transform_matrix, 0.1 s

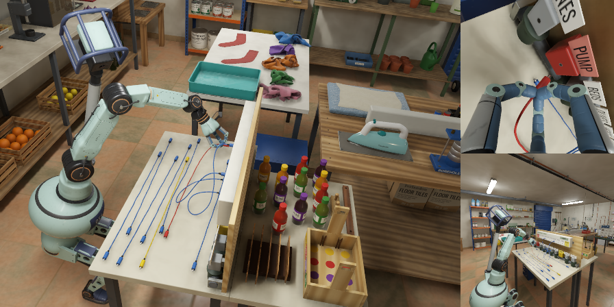R 584 284 80, 64 -3 -77, 35 -88 33, 0, tips 0 -9 133, 5 3 129, -7 7 134. Base. Camera 792 -1214 1165, -9 79 -60, 98 17 8
matrix: 0.685 0.349 0.640 0.584 0.479 -0.877 -0.034 0.284 0.550 0.330 -0.768 0.080; gripper: 0.000; thumb: 0.000 -0.009 0.133; index: 0.005 0.003 0.129; middle: -0.007 0.007 0.134
base: 0.000 0.000 0.000

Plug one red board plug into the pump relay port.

matrix: 0.688 0.328 0.648 0.601 0.462 -0.886 -0.042 0.285 0.560 0.328 -0.761 0.079; gripper: 0.005; thumb: 0.000 0.006 0.122; index: -0.009 -0.005 0.118; middle: 0.011 -0.006 0.116
